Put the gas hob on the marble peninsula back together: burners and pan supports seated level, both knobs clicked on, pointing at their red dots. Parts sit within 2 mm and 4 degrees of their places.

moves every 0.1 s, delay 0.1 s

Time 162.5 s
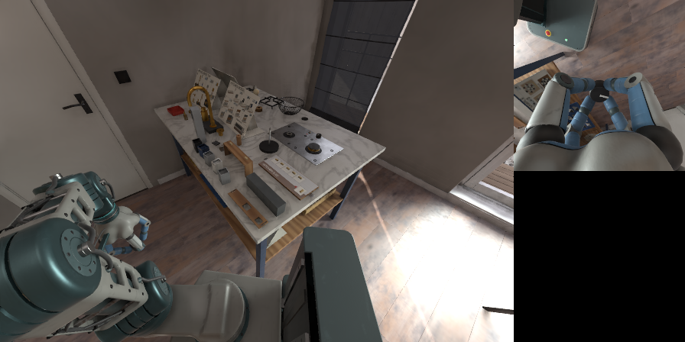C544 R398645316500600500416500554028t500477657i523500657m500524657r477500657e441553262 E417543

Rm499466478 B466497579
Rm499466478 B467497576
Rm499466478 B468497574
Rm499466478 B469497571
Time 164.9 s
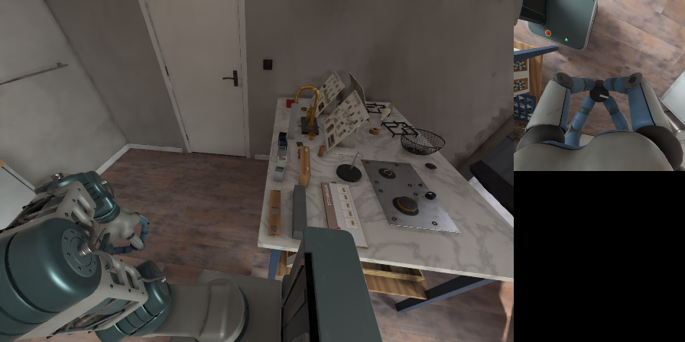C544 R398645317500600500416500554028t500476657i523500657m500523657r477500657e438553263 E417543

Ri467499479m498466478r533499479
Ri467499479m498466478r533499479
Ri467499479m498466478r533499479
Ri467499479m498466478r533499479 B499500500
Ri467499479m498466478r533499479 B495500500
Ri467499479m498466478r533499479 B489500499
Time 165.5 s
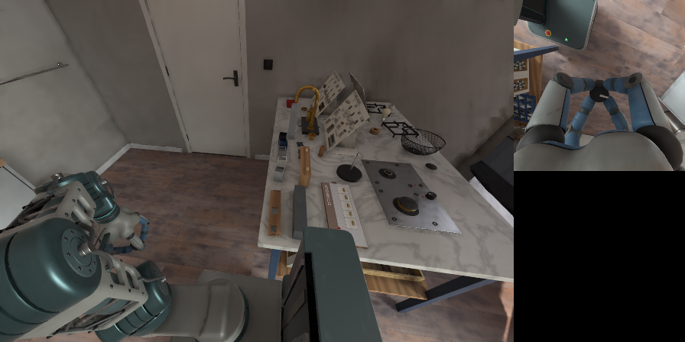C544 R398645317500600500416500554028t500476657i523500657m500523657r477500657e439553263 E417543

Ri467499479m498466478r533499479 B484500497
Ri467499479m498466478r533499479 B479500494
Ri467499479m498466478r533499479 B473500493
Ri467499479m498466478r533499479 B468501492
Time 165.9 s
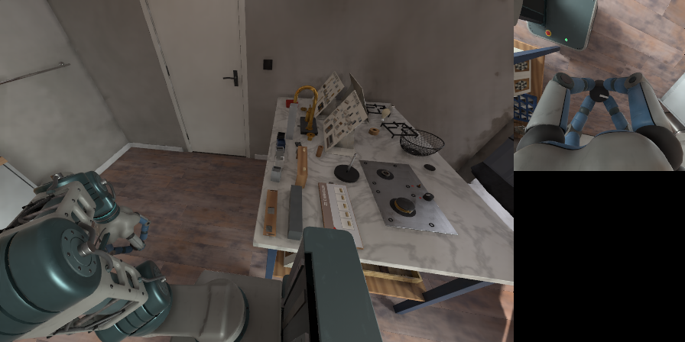C544 R398645317500600500416500554028t500476657i523500657m500523657r477500657e441553263 E417543

Ri467499479m498466478r533499479 B463501491
Ri467499479m498466478r533499479 B458501492
Ri467499479m498466478r533499479 B454501493
Ri467499479m498466478r533499479 B450502493
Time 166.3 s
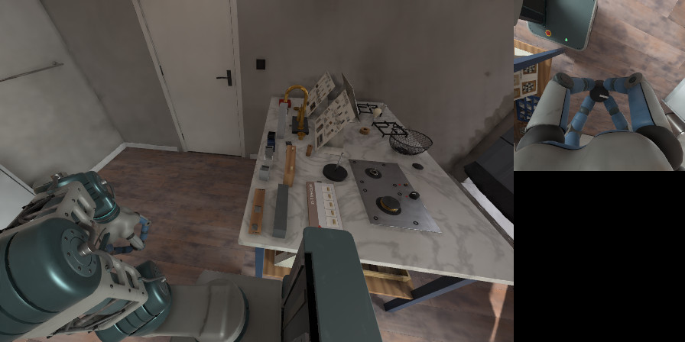C544 R398645317500600500416500554028t500476657i523500657m500523657r477500657e441553263 E417543

Ri467498479m498466478r533498479 B446502493
Ri467498479m498466478r533498479 B442502496
Ri467498479m498466478r533498479 B439502498
Ri467498479m498466478r533498479 B437502499
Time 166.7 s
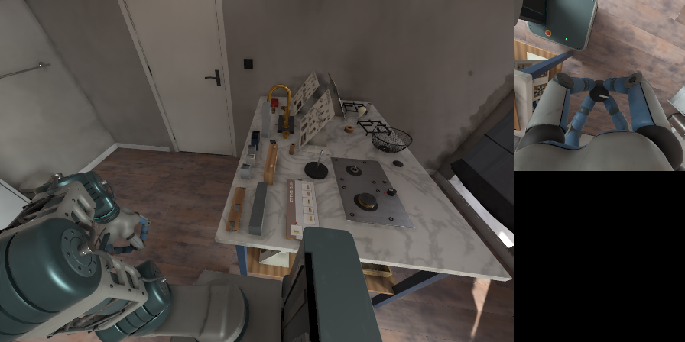C544 R398645317500600500416500554028t500476657i523500657m500523657r477500657e439553263 E417543

Ri467498479m498466478r533498479 B434502500
Ri467498479m498466478r533498479 B432501501
Ri467498479m498466478r533498479 B431501502
Ri467498479m498466478r533498479 B430501501
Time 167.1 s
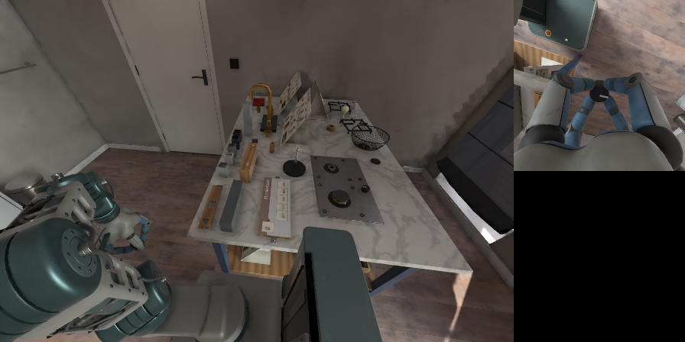C544 R398645317500600500416500554028t500476657i523500657m500523657r477500657e442553263 E417543

Ri467498479m498466478r533498479 B429501500
Ri467498479m498466478r533498479 B428501500
Ri467498479m498466479r533498479 B428501501
Ri467498479m498466479r533498479 B429501501
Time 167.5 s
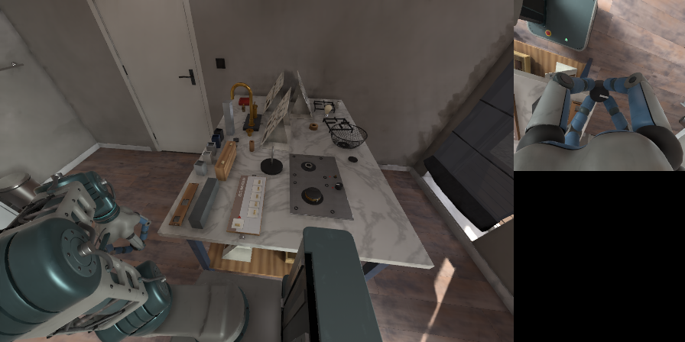C544 R398645317500600500416500554028t500476657i523500657m500523657r477500657e438553263 E417543

Ri467498479m498466479r533498479 B430501501
Ri467498478m498466478r533498478 B432500501
Ri467498478m498466478r533498478 B434500501
Ri467498479m498466479r533498479 B436500499
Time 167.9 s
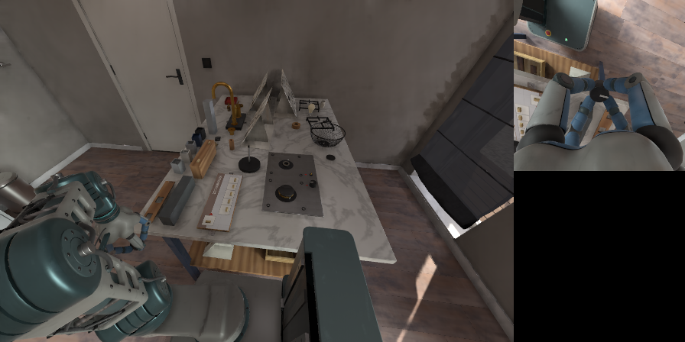C544 R398645317500600500416500553028t500476657i523500657m500523657r477500657e442553263 E417543

Ri467498479m498467478r533498479 B438500499
Ri467498479m498466478r533498479 B441500499
Ri467498479m498466478r533498479 B445500499
Ri467498479m498467478r533498479 B449500499
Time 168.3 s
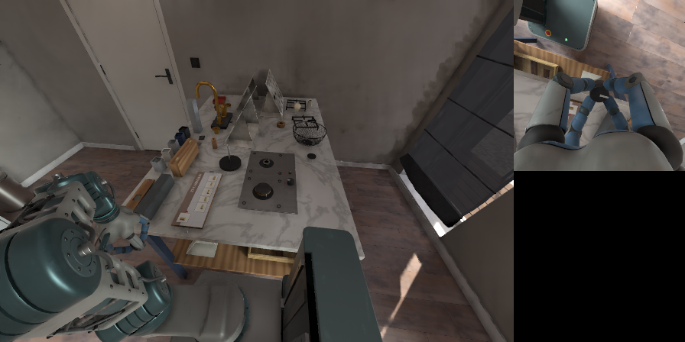C544 R398645317500600500416500554028t500476657i523500657m500523657r477500657e441553263 E417543

Ri467498479m498467478r533498479 B453500499
Ri467498479m498467478r533498479 B457500499
Ri467498479m498467479r533498479 B461500499
Ri467498479m498467479r533498479 B466500499
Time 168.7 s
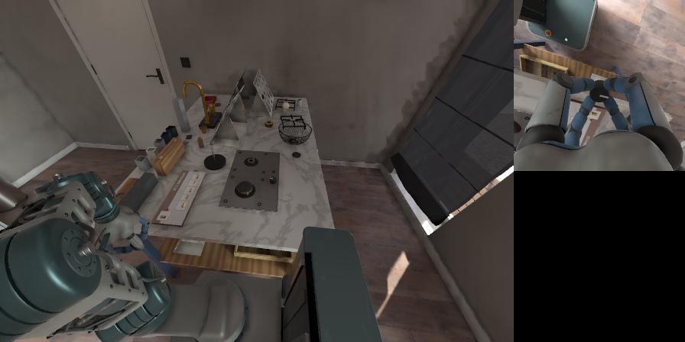C544 R398645317500600500416500554028t500476657i523500657m500523657r477500657e438553263 E417543

Ri467498479m498467479r533498479 B472500500
Ri467498479m498467479r533498479 B477500500
Ri467498479m498467479r533498479 B482500500
Ri467498479m498467479r533498479 B487500499
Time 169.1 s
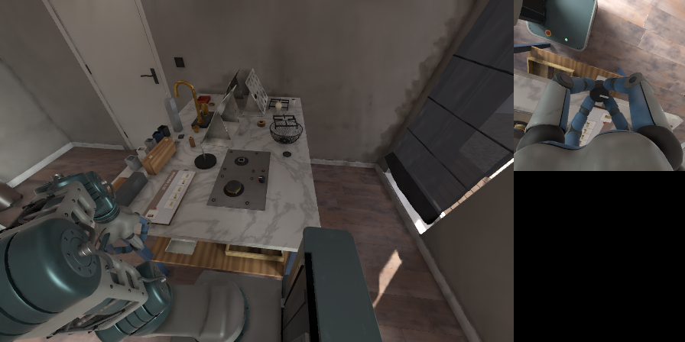C544 R398645317500600500416500553028t500476657i523500657m500523657r477500657e438553263 E417543

Ri467498479m498467479r533498479 B493500499
Ri467498479m498467479r533498479
Ri467498479m498467479r533498479
Ri467498479m498467479r533498479
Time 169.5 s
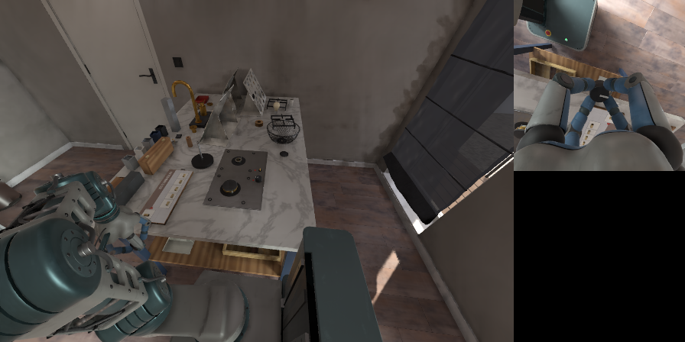C544 R398645317500600500416500553028t500476657i523500657m500523657r477500657e438553263 E417543

Ri467498479m498467479r533498479
Ri467498479m498467479r533498479
Ri467498479m498467479r533498479
Ri467498479m498467479r533498479
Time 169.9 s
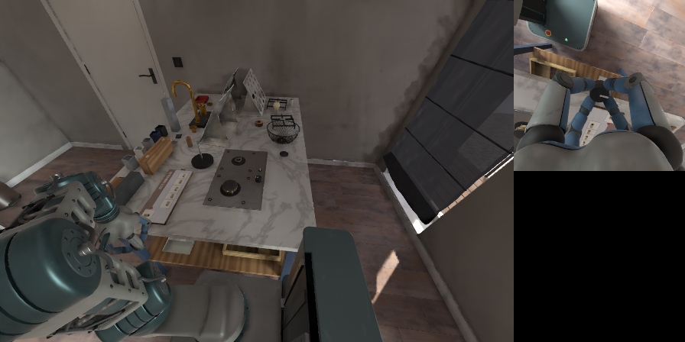C544 R398645317500600500416500554028t500476657i523500657m500523657r477500657e439553263 E417543

Ri467498479m498467479r533498479
Ri467498479m498467479r533498479
Rt500519491i467497479m498467479r533498479
Ri467497479m498467479r533497479
R503500504i467497479m498467479r533497479
R508500509i467497479m498467479r533497479
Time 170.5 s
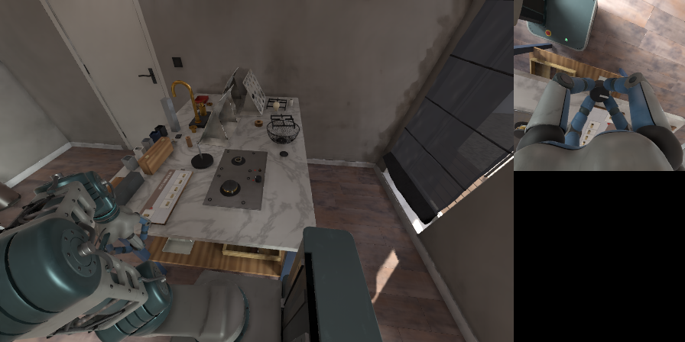C544 R398645317500600500416500554028t500476657i523500657m500524657r477500657e438553264 E417543

R516501518i467497479m498467479r533497479
R523501527i467497479m498467479r533497479
R531501536i467497479m498467479r533497478
R538501544i467497479m498467479r533497478
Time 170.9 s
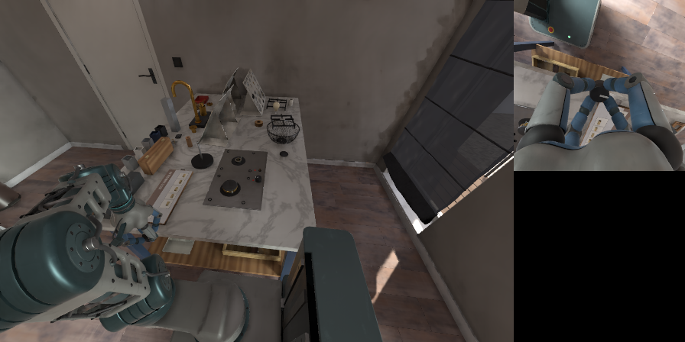C544 R406645326500600500415500553028t500476657i523500657m500524657r477500657e438553266 E417543

R541502547i467497479m498467480r533497479
R542502548i467497479m498467480r533497479
R542502548i467497479m498467479r533497479
R541502548i467497479m498467479r533497479
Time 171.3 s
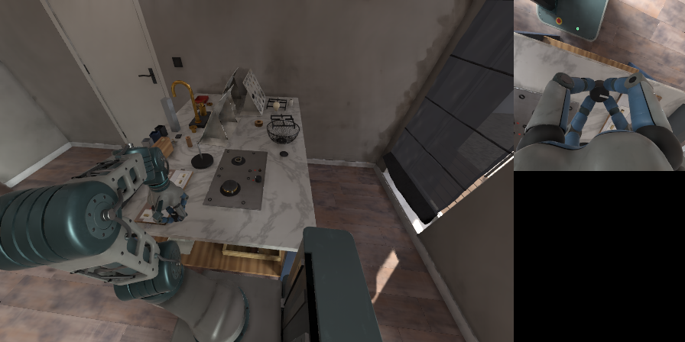C544 R424646346500600499415500553028t500476657i523500657m500524657r477500657e436552279 E417543

R541502548i467497479m498467480r533497479
R541502547i467497479m498467480r533497479
R542502547i467497479m498467480r533497479
R542501548i467497479m498467480r533497479
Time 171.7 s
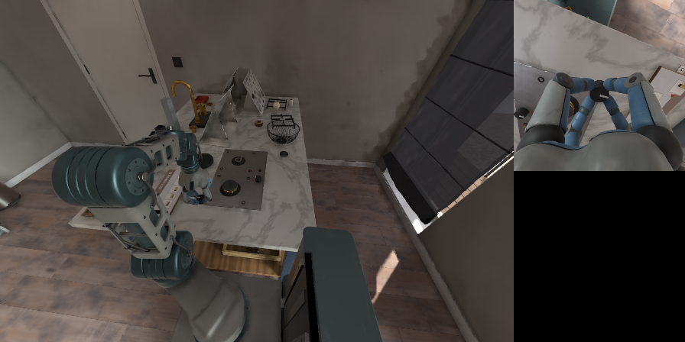C544 R444647370500600499415500553028t500476657i523500657m500524657r477500657e441552305 E417543

R541501548i467497479m498467480r533497479
R541502547i467497479m498467480r533497479
R541502547i467497479m498467480r533497479
R542502548i467497479m498467480r533497479
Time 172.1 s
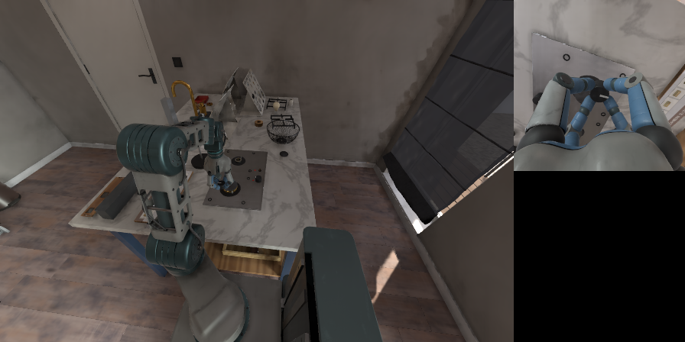C544 R460648388500600499415500553028t500476657i523500657m500524657r477500657e448554321 E417543

R542502548i467497479m498467480r533497479
R541502548i467497479m498467480r533497479
R541502548i467497479m498467480r533497479
R541502548i467497479m498467480r533497479
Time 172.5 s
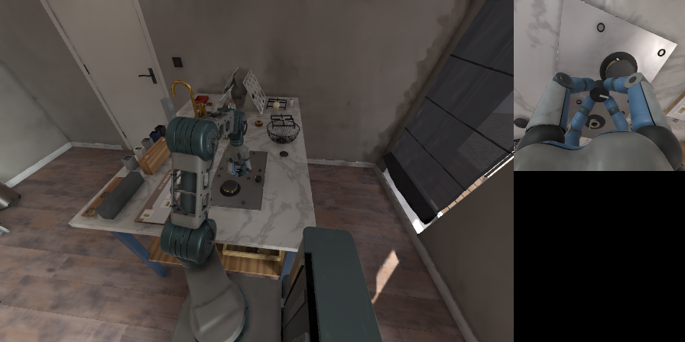C544 R481649412500600499415501553028t500476657i523500657m500524657r477500657e463564345 E417543

R539502545i467497479m498467480r533497479
R535501542i467497479m498468480r533497479
R529501535501499500500i467497479m498468480r533497479
R524502529i467497479m498468480r533497479
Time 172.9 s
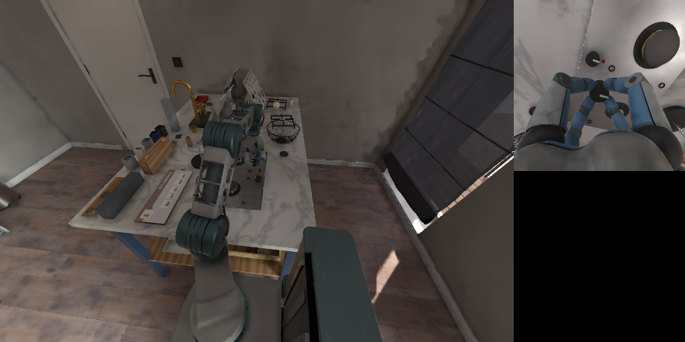C544 R495649428500600499415501553028t500477657i523500657m500524657r477500657e474573358 E417543

R517505521i467497479m498468480r533497479
R510510513i467497479m498468480r533497479
R505511506i467497479m498468480r533497479
R501510502i467497479m498468480r533497479
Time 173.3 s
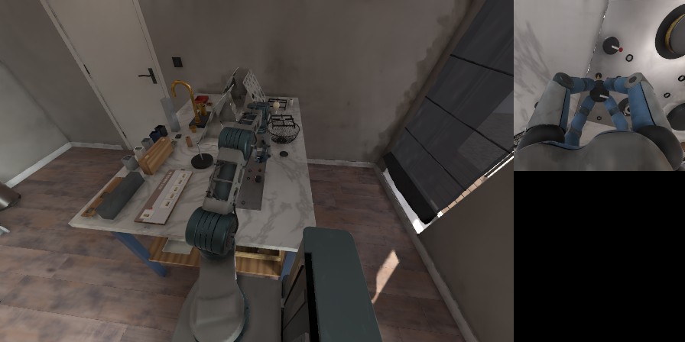C544 R501653436500600499415500553028t500477657i523500657m500524657r477500657e482583367 E417543

R500506500i467497479m498468480r533497479
Ri467497479m498468480r533497479
Ri467497479m498468480r533497479
Ri467497479m498468480r533497479
Ri467497479m498468480r533497479
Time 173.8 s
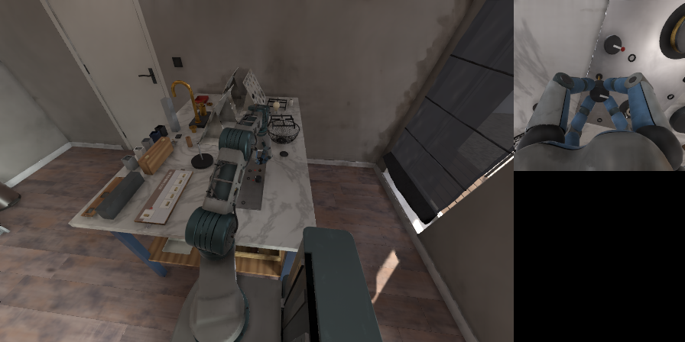C544 R501655436500600500415500553028t500477657i523500657m500524657r477500657e482583367 E417543

Ri467497479m498468480r533497479
Ri467497479m498468480r533497479
R500503500500501500500i467497479m498468480r533497479
R500508500500502500500i467497479m498468480r533497479
R500515500500502500500i467497479m498468480r533497479
R500520500500502500500i467497479m498468480r533497479
R500520500i467497479m498468480r533497479
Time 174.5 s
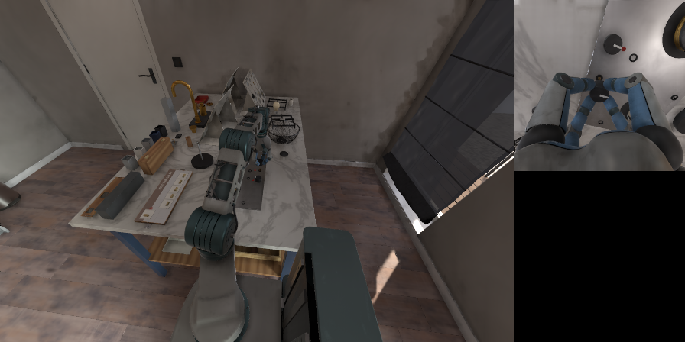C544 R501658436500600500416500555028t500477657i523500657m500524657r477500657e482584368 E417543

R500516500501501500500i467497479m498468480r533497479
R500512500i467497479m498468480r534497479
R500509500i467497479m498468480r534497479
R500507500i467497479m498468480r533497479
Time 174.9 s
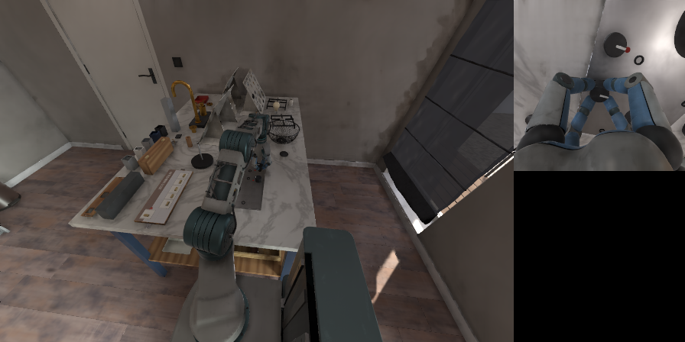C544 R501666436500600500417500556028t500477657i523500657m500524657r477500657e482586369 E417543

R500506500i467497479m498468480r533497479
R500506500i467497479m498468480r533497479
R500506500t500519490i467497479m498468480r534497479
Ri467497479m498468480r533497479
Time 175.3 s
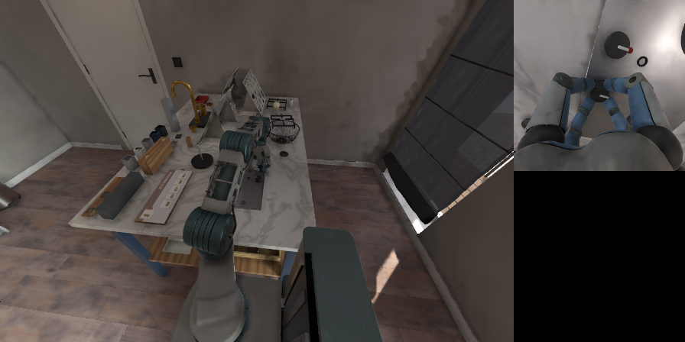C544 R502669437500600500417500556028t500477657i523500657m500524657r477500657e482587369 E417543

Ri467497479m498468480r533497479
Ri467497479m498468481r533497480
Ri467497479m498468480r533497479
Ri467497479m498468480r533497479
R500503499i467497479m498468480r533497479
R500507499i467497479m498468480r533497479
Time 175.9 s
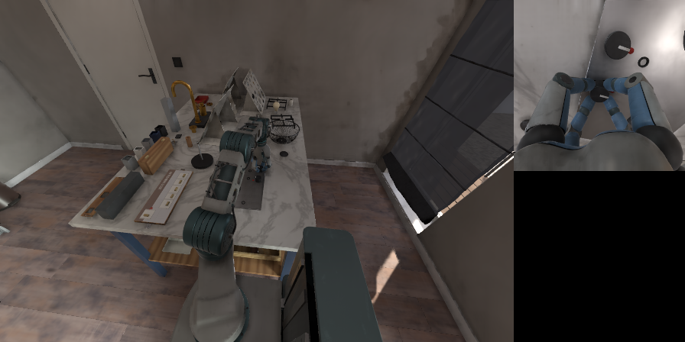C544 R502670437500600500417500556028t500477657i523500657m500524657r477500657e482587369 E417543

R500509500i467497479m498468480r533497479
R500511500499500500500t500519491i467497479m498468480r533497479
Rt500518492i467497479m498468481r533497480
Rt500521489i468500481r532500481
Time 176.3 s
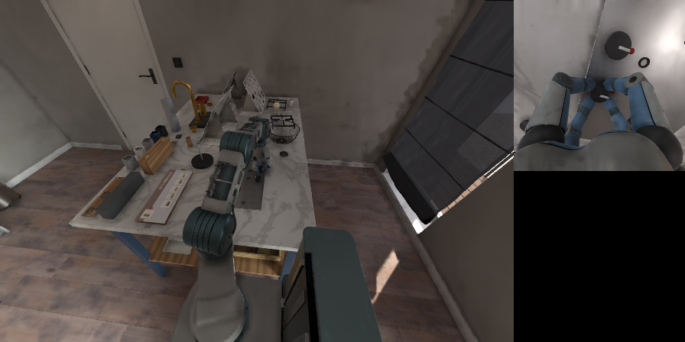C543 R502670437500600501417500556028t500477657i524500657m500524657r477500657e482588370 E417543

R500507500
R500503500
R500500500
R500497500
R500496500
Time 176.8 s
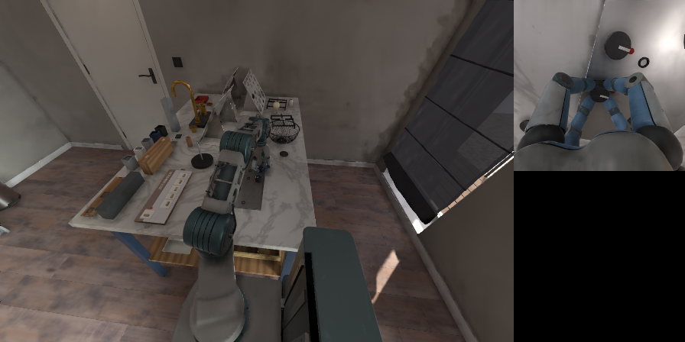C544 R501670436500600500417500556028t500477656i524500657m500524657r477500657e482587369 E417543

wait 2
R500498500t500513494i480500490m500479490r521500490
R500499500t500502499i496500499m500496499r504500499
R500500500t500498500i502500500m500502500r498500500
Rt500496500i504500500m500504500r496500500
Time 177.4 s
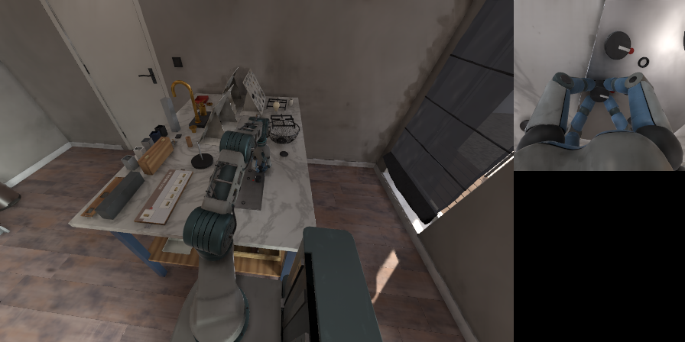C544 R501670436500600500417500556029t500476657i524500657m500524657r476500657e482587369 E417543

Rt500492500i508500499m500508499r492500499
Rt500489500i510500499m500511499r489500499
R500500499t500492501i508500500m500508500r492500500
hold
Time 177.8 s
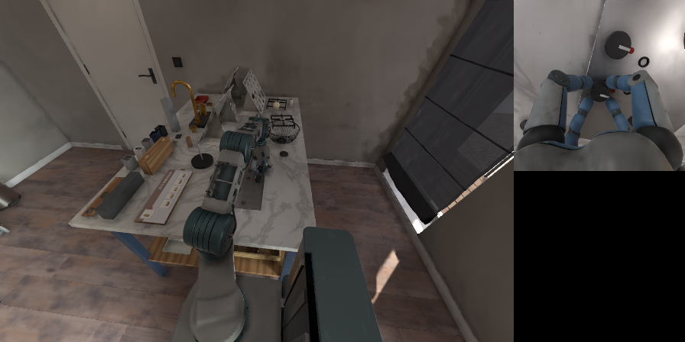C544 R502670437500600500417500556048t500466657i533500657m500533657r467500657e482587369 E417543

Ri501500501
hold
R500499500t500494500i506500500m500506500r493500500
R500494500t500488500i512500500m500512500r487500500
R500486500i512500500
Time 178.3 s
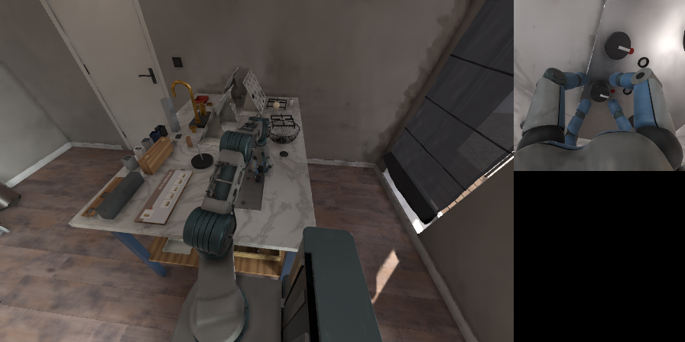C544 R502669436500600500417500556058t500462658i538500658m500538657r462500657e482587369 E417543

R500473500
R500461500
R500449498500501500500
R499441495500502500500
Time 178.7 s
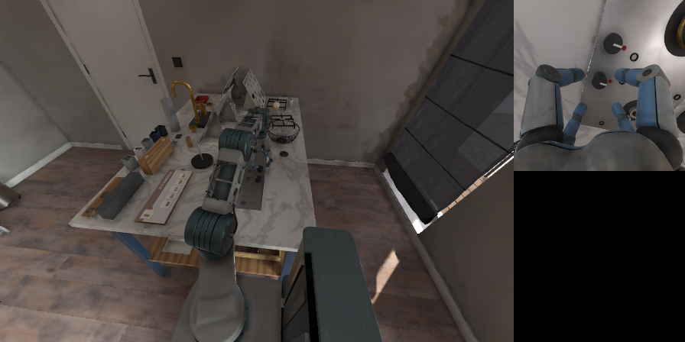C544 R502656436500600500417500556076t500452658i548500658m500547657r452500657e482584367 E417543

R495441487499505500500
R493445477499509500500
R488454464499514501500e489464466
R485463452499518500500e483458454
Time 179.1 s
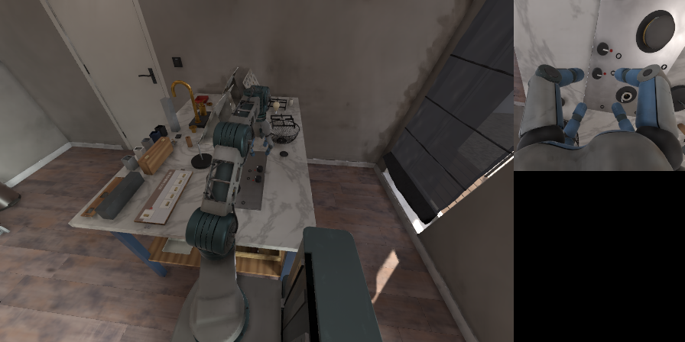C544 R499631429500600501423500564077t500452658i548500658m500548657r452500657e480575361 E417543

R482472445499521500500
R478478443499523501500
R473484443499524501500
R470488444499525500500
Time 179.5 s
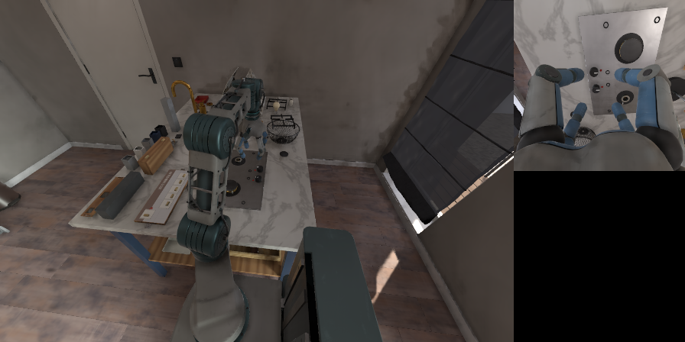C544 R489619403500600501452499588077t500452658i548500658m500548657r452500657e467556334 E417543

R464494447499526500500
R459499450499526500500
R455503453498526500500
R452506456498526501500
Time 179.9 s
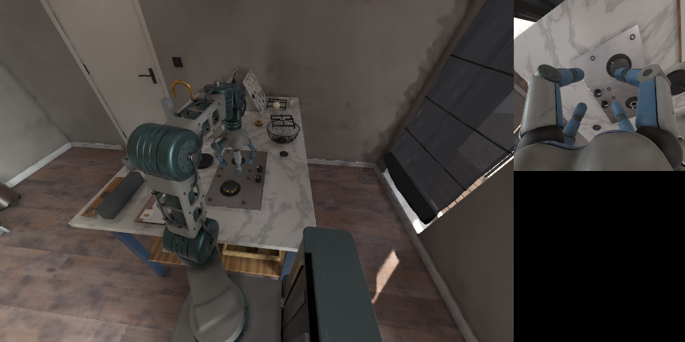C544 R472618381500600501489499599077t500452658i548500658m500548657r452500657e452552311 E417543

R451508458499526501500
R451509458499526500500
R451509457499526500500
R451508458499526500500
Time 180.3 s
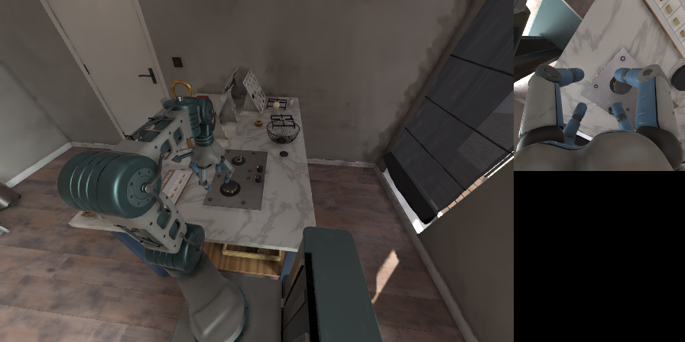C544 R454621365500600501523499597077t500452658i548500658m500548657r452500657e444552296 E417543

R452508459499526501500
R452508459499526501500
R452508458499525501500
R452508458499525500500
